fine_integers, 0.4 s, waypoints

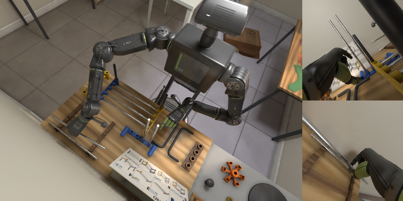R 653 -346 118, 8 -33 -94, 100 2 8, 0, tips 15 35 124, 17 57 126, 7 45 63, -10 42 56, -22 42 51. L 340 40 122, 75 -13 -64, -63 11 -77, 50, tips 15 -3 124, 15 -91 125, 7 -44 74, -10 -41 66, -21 -39 59. Base. Camera 682 55 1037, -43 -17 -89, -55 83 11
65333,-34631,11813,19934,20164,-2615,42,1488,3531,12424,1669,5671,12574,652,4476,6283,-1025,4163,5643,-2174,4152,5129,33953,4036,12155,-15664,18716,-8680,4963,1493,-266,12436,1486,-9107,12534,664,-4353,7378,-969,-4062,6582,-2136,-3869,5946,0,0,0

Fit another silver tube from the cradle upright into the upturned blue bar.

62872,-31097,21159,20415,21719,-1558,44,1698,5039,11943,1823,4217,12003,651,4477,6266,-1014,4355,5550,-2113,4086,5139,33954,4030,12165,-15665,18713,-8677,4939,1565,-252,12438,1558,-9124,12537,666,-4362,7341,-972,-4067,6538,-2063,-3927,5974,1,4,2
